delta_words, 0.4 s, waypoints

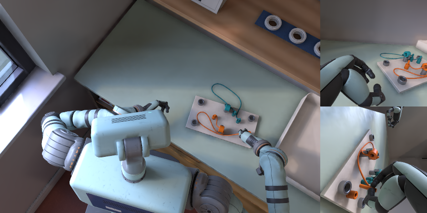R 355 1268 323, 28 83 49, -82 -6 57, 0, tips 15 30 90, 16 45 92, 6 37 53. L 35 1265 398, 73 62 -30, -37 0 -93, 8, tips 15 -25 90, 15 -54 92, 6 -36 62. Base. Camera 1342, 1 95 33, 100 -1 0

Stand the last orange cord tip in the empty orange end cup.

R right 18 down 5 away 18 tipaway 9 cw 4 tipright 7t501505497i501495497m500500500 L right 0t500501500i500500500m500500500 B500500500
